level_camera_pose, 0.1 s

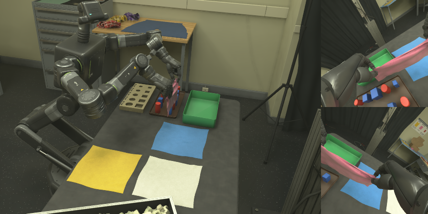R 53 724 1317, 14 99 9, 96 -12 -25, 0, tips 15 49 123, 16 64 125, 7 45 63, -10 43 56, -22 42 51. L 102 725 1514, 8 98 -15, -96 12 24, 0, tips 16 -51 123, 15 -66 125, 6 -45 63, -10 -43 56, -22 -42 51. Base. Camera 932, 2 51 86, 100 -4 0
R513681579514599509596488475000t500500500i500500500m500500500r500500500l500500500 L526681629508598485404512524000t500500500i500500500m500500500r500500500l500500500 B500500500

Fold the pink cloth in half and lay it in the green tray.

R517681585515598509596487475001t501511495i502488496 L529682634509598485404512524000t501491496i502512497
